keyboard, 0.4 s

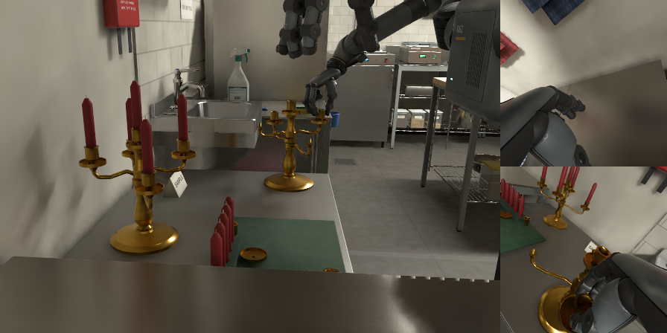R 220 252 1391, 3 98 -19, -96 -2 -27, 21, tips 17 29 123, 25 66 124, 6 67 124, -13 42 57. L 95 19 539, 0 100 0, 86 0 51, 96, tips 17 13 122, 29 -106 123, 6 -107 125, -18 -107 121. Base. Camera 1280, 0 30 95, 100 -1 0

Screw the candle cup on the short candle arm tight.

R> d1 f1 w1 q6 x1 thumb -1 -14 4 index 1 6 1 middle 0 8 2 ring 0 0 -1
